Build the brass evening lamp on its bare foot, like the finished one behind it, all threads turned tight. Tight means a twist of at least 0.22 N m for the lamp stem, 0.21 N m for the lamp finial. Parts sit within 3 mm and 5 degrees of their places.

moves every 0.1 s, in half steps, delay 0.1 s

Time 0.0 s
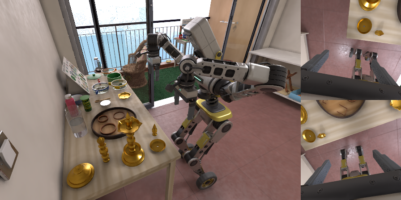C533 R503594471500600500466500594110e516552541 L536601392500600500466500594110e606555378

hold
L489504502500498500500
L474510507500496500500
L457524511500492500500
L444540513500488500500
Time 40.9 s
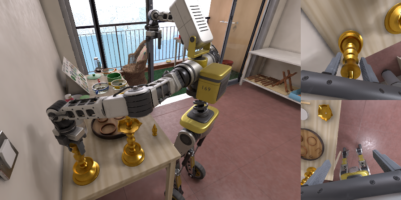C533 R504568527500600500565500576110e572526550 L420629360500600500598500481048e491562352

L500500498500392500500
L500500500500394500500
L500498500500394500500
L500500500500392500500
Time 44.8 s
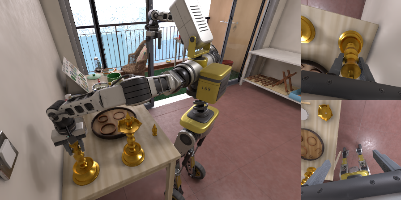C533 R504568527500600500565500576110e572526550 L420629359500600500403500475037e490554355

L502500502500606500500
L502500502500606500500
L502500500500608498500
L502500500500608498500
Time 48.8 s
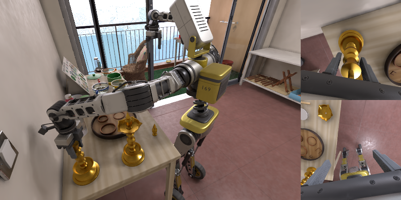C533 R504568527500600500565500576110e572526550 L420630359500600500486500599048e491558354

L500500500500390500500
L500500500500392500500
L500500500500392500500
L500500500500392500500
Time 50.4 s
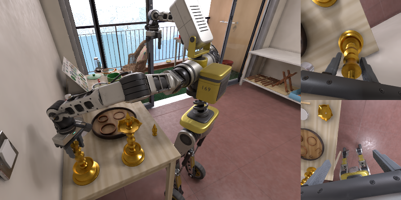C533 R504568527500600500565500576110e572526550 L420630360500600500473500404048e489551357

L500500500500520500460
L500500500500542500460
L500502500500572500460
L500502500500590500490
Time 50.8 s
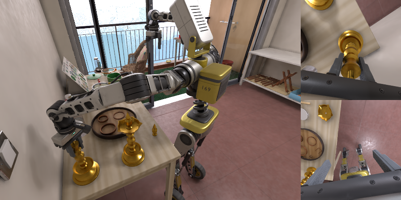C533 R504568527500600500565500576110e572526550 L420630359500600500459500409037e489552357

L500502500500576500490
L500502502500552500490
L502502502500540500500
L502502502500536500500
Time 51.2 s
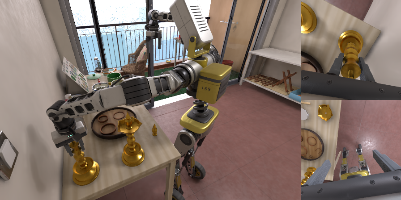C533 R504568527500600500565500576110e572526550 L420630359500600500419500442037e489554356

L502502500500536500500
L502502500500542500500
L502502502500566500500
L502502502500592500500
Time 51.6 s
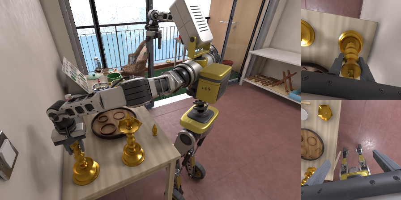C533 R504568527500600500565500576110e572526550 L420630359500600500404500473037e490555355

L502502502500606500500
L502502502500608500500
L502502500500608498500
L502502500500604498500
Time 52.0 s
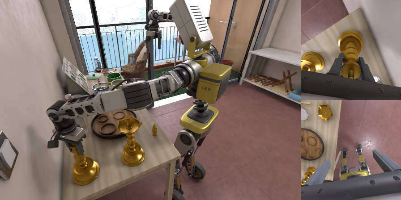C533 R504568527500600500565500576110e572526550 L420630359499600500412500547037e490557354

L502502500500580500500
L502502500500552500500
L502502500500538500500
L502502500500536498500
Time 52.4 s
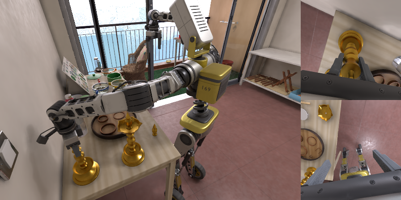C533 R504568527500600500565500576110e572526550 L420630359499600500447500585037e491558354

L502502500500536498500
L502502500500540500500
L502502500500566500500
L502502500500588500500
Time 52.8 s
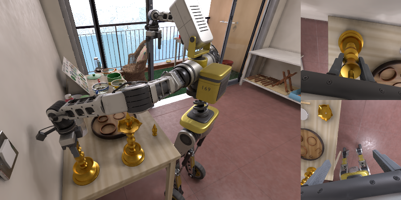C533 R504568527500600500565500576110e572526550 L420630359500600500470500595037e491559353

L502502500498576500500
L502502500498552500500
L502502500498538500500
L502502500498536500500
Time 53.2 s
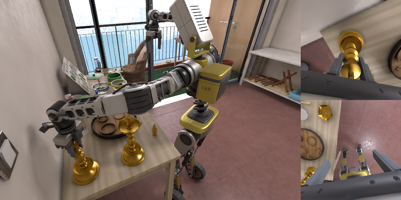C533 R504568526500600500565500576110e572526550 L420630359499600500521500598037e491560353

L502502500498536500500
L502502500498540500500
L502502500498566500500
L502502500498592500500
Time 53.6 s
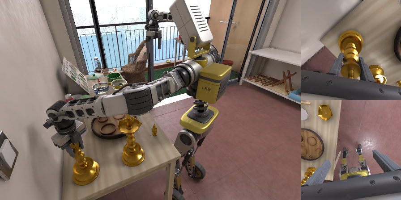C533 R504568527500600500565500576110e572526550 L420630359500600500552500585037e491560353

L502502500498606500500
L502502500500604500500
L502502500500580500500
L502502500500552500500
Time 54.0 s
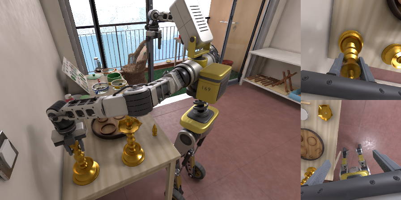C533 R504568527500600500565500576110e572526550 L420630359500600500594500535037e491561353

L502502500500538500500
L502502500500536500500
L502502500500536500500
L502502500500540500500
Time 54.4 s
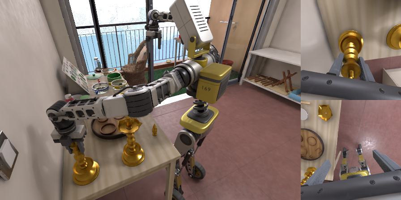C533 R504568527500600500565500576110e572526550 L420630359500600500600500499037e491562352

L502502500500566500500
L502502500500592500500
L502502500500598500500
L502502500500588500500
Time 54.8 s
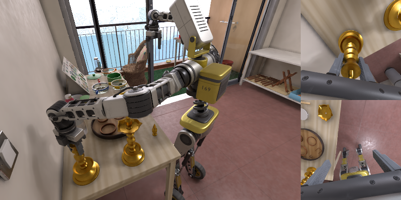C533 R504568527500600500565500576110e572526550 L420630359500600500586500448037e491563352

L502502500500554500500
L502502500500520500500
hold
hold
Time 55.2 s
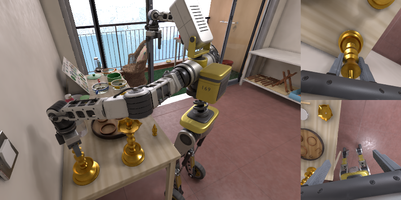C533 R504568527500600500565500576110e572526550 L420630359500600500564500423037e491563352

L500500500500500500500
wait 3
L500500500500480500511
L502502500500456500500
L500502500500428500500
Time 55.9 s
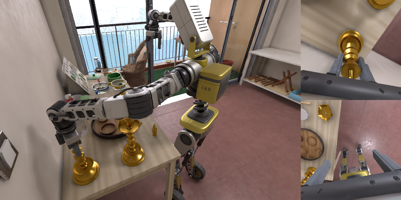C533 R504568527500600500565500576110e572526550 L420630359500600500568500427045e491563352

L500500500500406500500
L500500500500394500500
L500500500500392500500
L500500500500392500500
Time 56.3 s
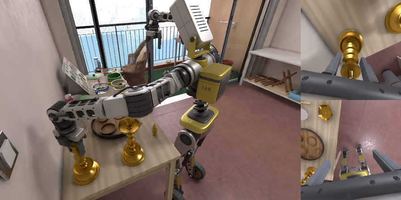C533 R504568527500600500565500576110e572526550 L420630360500600500600500491048e491562353

L500500500500394500500
L500500500500394500500
L500500500500392500500
L500498500500392500500
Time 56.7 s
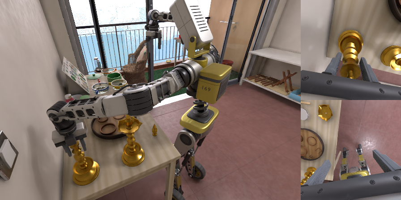C533 R504568527500600500565500576110e572526550 L420630360500600500577500564048e491560353

L500498500500394500500
L500500500500394500500
L500502500500392500500
L500500500500392500500
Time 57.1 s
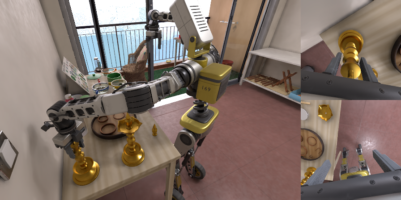C533 R504568527500600500565500576110e572526550 L420630360500600500509500600048e491558354

L500500500500394500500
L500500500500394500500
L500500500500392500500
L500500500500392500500
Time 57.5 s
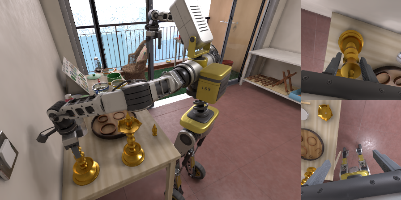C533 R504568527500600500565500576110e572526550 L420630360500600500443500582048e490557354

L500500500500394500500
L500500500500394500500
L500498498500392500500
L500498500500392500500
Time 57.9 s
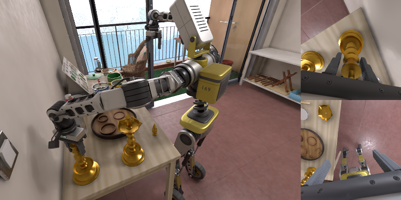C533 R504568527500600500565500576110e572526550 L420630359500600500400500508048e490555355

L500500500500394500500
L500502500500394500500
L500500500500394500500
L498500500500400502500
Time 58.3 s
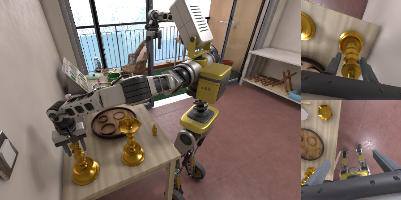C533 R504568527500600500565500576110e572526550 L420630359500600500424500435048e489552357

L498500500500412502500
L500500500500446500500
hold
hold
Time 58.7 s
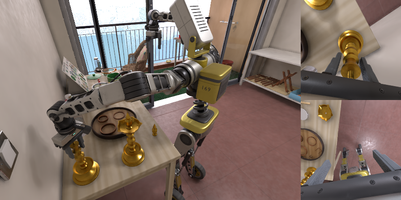C533 R504568527500600500565500576110e572526550 L420630359500600500466500406048e488551357

hold
L500500500500520500460
L500500500500542500460
L500500500500570500463
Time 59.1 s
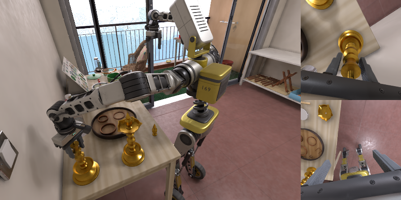C533 R504568527500600500565500576110e572526550 L420630359500600500457500410037e489551357

L500500500500594500500
L502500500500606500500
L502500500500608500500
L502500500500606500500
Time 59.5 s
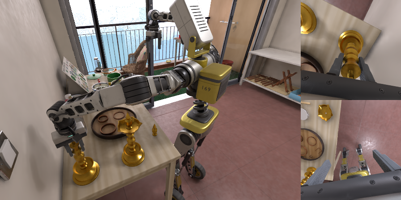C533 R504568527500600500565500576110e572526550 L420630359500600500410500457037e490554356

L502500500500606500500
L502500500500608500500
L502500500500608500500
L502500500500608500500
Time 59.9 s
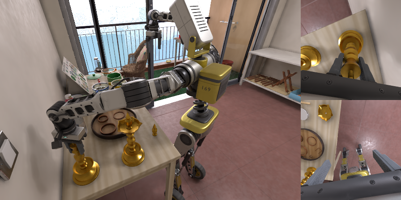C533 R504568527500600500565500576110e572526550 L420630359500600500406500534037e490556354

L502500500500606500500
L502500500500606500500
L502500500500608500500
L502502500500608500500
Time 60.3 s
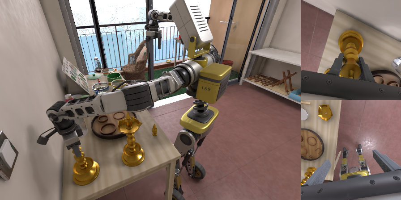C533 R504568527500600500565500576110e572526550 L420630359500600500457500590037e490558354

L502502500500606500500
L502502500500606500500
L502502500500608500500
L502502500500608500500
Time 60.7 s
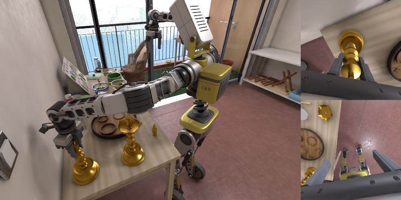C533 R504568527500600500565500576110e572526550 L420630359500600500534500594037e491560353

L502502500500608500500
L502502500498608500500
L502502500498608500500
L502502500500606500500
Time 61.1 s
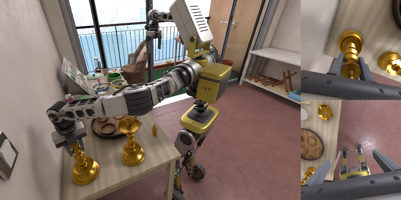C533 R504568527500600500565500576110e572526550 L420630359500600500591500542037e491561353

L502502500500606500500
L502502500500608500500
L502502500500606500500
L502502500500600500500
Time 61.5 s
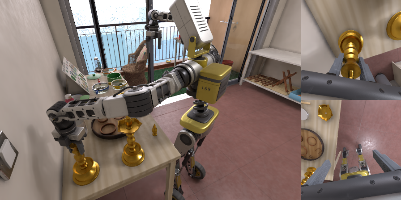C533 R504568527500600500565500576110e572526550 L420630359500600500597500475037e491562352

L502502500500588500500
L502502500500554500500
L502502500500520500500
L502502500500504500500
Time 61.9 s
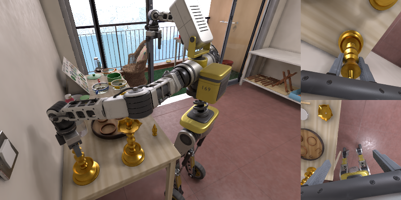C533 R504568527500600500565500576110e572526550 L420630359500600500565500424037e491563352

hold
L500500500
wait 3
L500500500500480500511
L502500500500456500500
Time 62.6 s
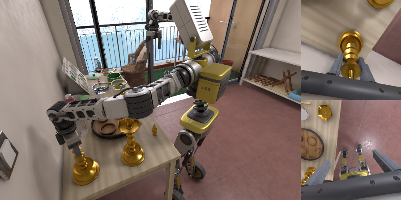C533 R504568527500600500565500576110e572526550 L420630359500600500565500424042e491563352

L502500500500428500500
L500500500500406500500
L498500500500396500500
L500500500500394500500
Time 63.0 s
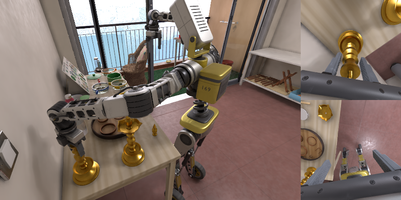C533 R504568527500600500565500576110e572526550 L420630359500600500593500462048e491562352

L500500500500392500500
L500500500500392500500
L500500500500394500500
L500500500500394500500
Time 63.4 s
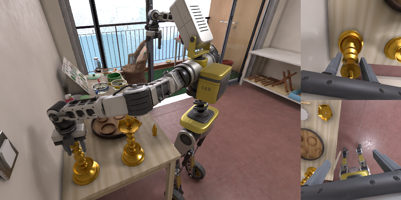C533 R504568527500600500565500576110e572526550 L420630359500600500588500548048e491560353

L500500500500392500500
L500500500500392500500
L500500500500394500500
L500500500500394500500
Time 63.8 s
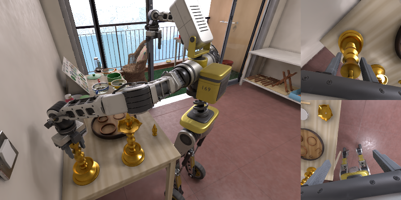C533 R504568527500600500565500576110e572526550 L420630360500600500528500596048e490559354

L500500500500392500500
L500500500500392500500
L500500500500394500500
L500500500500394500500
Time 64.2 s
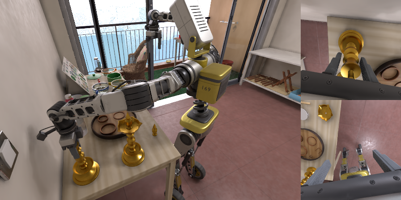C533 R504568527500600500565500576110e572526550 L420630359500600500460500592048e490557354

L500500500500392500500
L500500500500392500500
L500498500500394500500
L500498500500394500500
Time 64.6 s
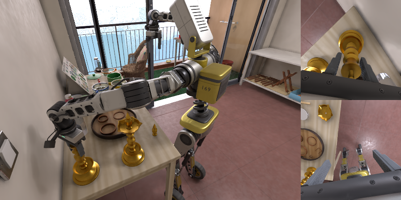C533 R504568527500600500565500576110e572526550 L420630360500600500407500536048e490556355

L500500500500392502500
L500500500500392502500
L500500500500394500500
L498500500500394500500
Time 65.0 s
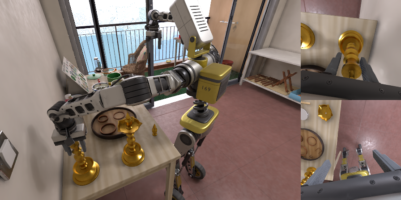C533 R504568527500600500565500576110e572526550 L420630360500600500413500451048e489552356

L500500500500400500500
L500500500500412500500
L500500500500446500500
hold
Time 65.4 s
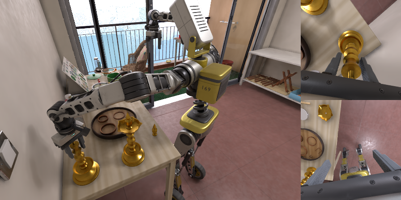C533 R504568527500600500565500576110e572526550 L420630359500600500458500409048e488551358

hold
hold
L500500500500520500460
L500500500500542500460
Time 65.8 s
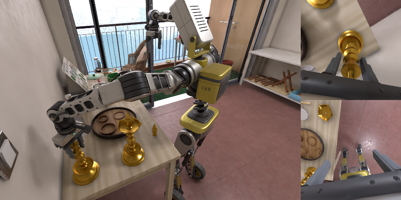C533 R504568527500600500565500576110e572526550 L420630359500600500465500406048e488551358

L500500500500570500460
L502502500500594500500
L502502500500604500500
L502502500500606500500
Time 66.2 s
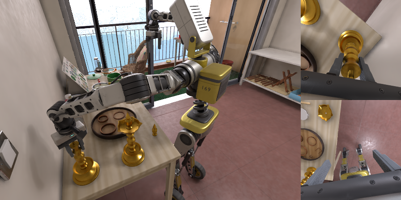C533 R504568527500600500565500576110e572526550 L420630359500600500420500440037e489553356

L502502500500606500500
L502502500500606500500
L502502500500606500500
L502502500500606500500
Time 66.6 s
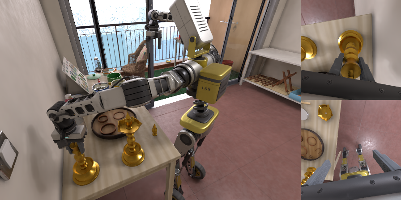C533 R504568527500600500565500576110e572526550 L420630359500600500400500503037e490555355

L502502500498606500500
L502502500498606500500
L502502500500606498500
L502502500500606498500
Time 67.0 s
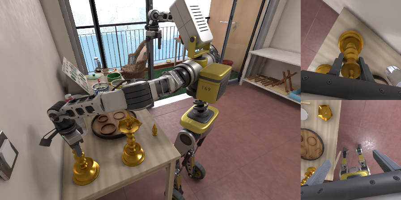C533 R504568527500600500565500576110e572526550 L420630359499600500439500579037e490557354

L502502500500606498500
L502502500500606500500
L502502500500606500500
L502502500498606500500
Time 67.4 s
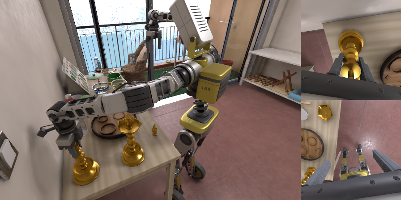C533 R504568527500600500565500576110e572526550 L420630359499600500512500599037e491559353

L502502500498606500500
L502502500498606500500
L502502500498606500500
L502502500498606500500
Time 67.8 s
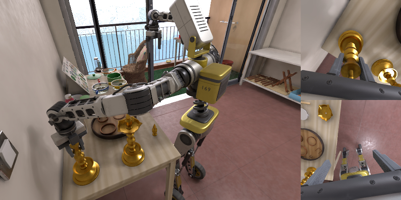C533 R504568527500600500565500576110e572526550 L420630359500600500578500562037e491561353

L502502500500606500500
L502502500500604500500
L502502500500600500500
L502502500500588500500
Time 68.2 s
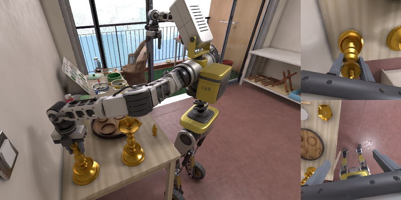C533 R504568527500600500565500576110e572526550 L420630359500600500600500500037e491562353

L502502500500554500500
L502502500500520500500
hold
hold
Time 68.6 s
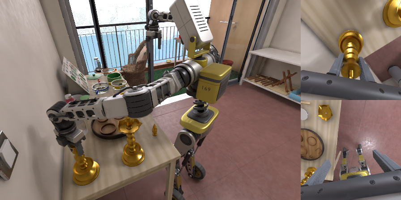C533 R504568527500600500565500576110e572526550 L420630359500600500591500459037e491562352

L500500500500500500500
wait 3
L500500500500480500512
L502502500500456500500
L502502500500430500500
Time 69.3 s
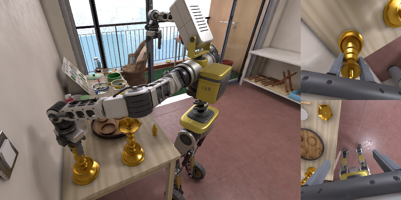C533 R504568527500600500565500576110e572526550 L420630359500600500593500463045e491562352

L500500500500410500500
L498498500500402500500
L500500500500400500500
L500500500500398500500
